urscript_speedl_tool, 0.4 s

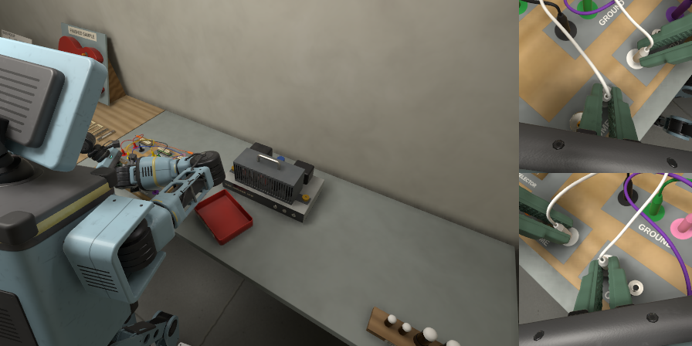R -508 812 782, -19 76 62, 96 1 29, 9. L -569 810 827, 54 84 0, -3 2 -100, 9. Base. Camera 864, -1 70 72, 100 1 0

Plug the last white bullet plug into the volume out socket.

speedl(in_tool([-0.011, 0.002, 0.012, 0.00, 0.00, 0.00]), a=5) # right
rq_move(255) # right
speedl(in_tool([-0.009, 0.000, 0.013, 0.00, 0.00, 0.00]), a=5) # left
rq_move(255) # left
set_base([0.000, 0.000, 0.000])
